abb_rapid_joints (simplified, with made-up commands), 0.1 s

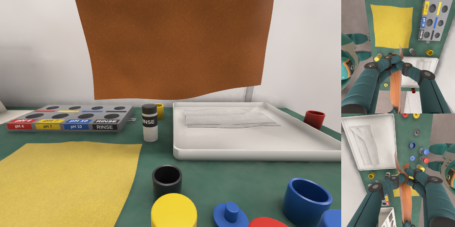R joints 132 58 -72 98 -61 103 75, 431 -96 1143, 0 0 -100, -100 3 0, 0, tips 0 7 140, 12 21 146, -12 20 146. L joints 133 61 -73 101 -59 103 73, 419 103 1143, 0 1 -100, 100 -3 0, 0, tips 0 4 141, 12 -2 144, -12 -4 145. Torso joints 428. Base. Head 0 20. Camera 195 0 1002, 94 0 -34, 0 -100 0
T_ROB_R: MoveAbsJ [132.4,58.4,-72.3,97.8,-60.7,103.4,74.9], v10, fine, tool0;
T_ROB_R: g_MoveTo 0.0;
T_ROB_R: Set_thumb [0.0,7.4,140.5];
T_ROB_R: Set_index [11.5,20.9,146.0];
T_ROB_R: Set_middle [-11.5,19.5,145.8];
T_ROB_L: MoveAbsJ [133.5,60.6,-73.3,101.0,-59.2,102.5,72.8], v10, fine, tool0;
T_ROB_L: g_MoveTo 0.0;
T_ROB_L: Set_thumb [0.0,3.7,141.1];
T_ROB_L: Set_index [11.5,-2.3,144.1];
T_ROB_L: Set_middle [-11.5,-3.6,145.0];
Set_torso [427.6];
Set_base [0.0,0.0,0.0];
Set_head [-0.1,20.1];

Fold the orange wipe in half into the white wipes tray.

T_ROB_R: MoveAbsJ [132.5,58.3,-72.3,97.7,-60.6,103.5,75.0], v150, fine, tool0;
T_ROB_R: Set_thumb [0.0,26.3,125.8];
T_ROB_R: Set_index [11.5,-2.7,136.7];
T_ROB_R: Set_middle [-11.5,-1.9,137.3];
T_ROB_L: MoveAbsJ [133.4,60.9,-73.2,101.2,-59.2,102.5,72.8], v150, fine, tool0;
T_ROB_L: Set_thumb [0.0,-16.6,128.1];
T_ROB_L: Set_index [11.5,16.5,133.2];
T_ROB_L: Set_middle [-11.5,17.2,133.0];
Set_base [3.0,-22.3,0.1];
